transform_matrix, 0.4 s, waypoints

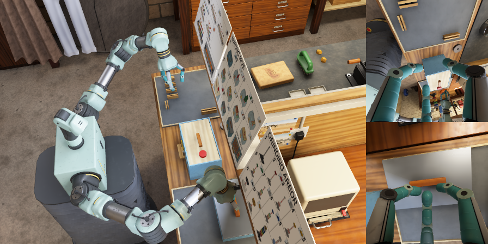R 624 -315 105, 29 1 -96, -59 -79 -19, 28, tips 0 -21 139, 26 15 147, 13 -8 119. L 484 274 228, 15 -35 -93, 93 36 1, 57, tips 0 45 146, 17 -9 146, -39 -25 145. Base. Camera 414 -936 1527, 5 60 -80, 98 -16 -7
right matrix: 0.756 -0.587 0.289 0.624 -0.617 -0.787 0.013 -0.315 0.220 -0.188 -0.957 0.105; gripper: 0.028; thumb: 0.000 -0.021 0.139; index: 0.026 0.015 0.147; middle: 0.013 -0.008 0.119
left matrix: -0.332 0.932 0.147 0.484 0.865 0.363 -0.345 0.274 -0.375 0.013 -0.927 0.228; gripper: 0.057; thumb: 0.000 0.045 0.146; index: 0.017 -0.009 0.146; middle: -0.039 -0.025 0.145
base: 0.000 0.000 0.000

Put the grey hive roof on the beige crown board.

right matrix: 0.814 -0.482 0.324 0.649 -0.510 -0.860 0.001 -0.314 0.278 -0.166 -0.946 0.071; gripper: 0.029; index: 0.026 0.015 0.146; middle: 0.013 -0.007 0.119
left matrix: -0.347 0.927 0.140 0.479 0.863 0.375 -0.339 0.299 -0.367 0.003 -0.930 0.229; gripper: 0.058
